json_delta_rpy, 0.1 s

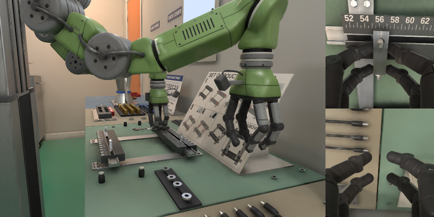R 427 -414 128, 0 0 -100, -9 100 0, 20, tips 18 -18 146, 18 18 146, -18 18 147, -18 -18 147. L 375 29 54, 2 0 -100, 1 -100 0, 17, tips 18 17 146, 18 -16 146, -18 -16 147, -18 16 147. Base. Camera 114 -759 273, 33 93 -18, 94 -33 1

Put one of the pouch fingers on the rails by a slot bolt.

{"left": {"grip": 0.14, "thumb": {"thumb_x": 0.0, "thumb_y": 1.5, "thumb_z": 0.0}, "index": {"index_x": 0.0, "index_y": -1.2, "index_z": -0.2}}}
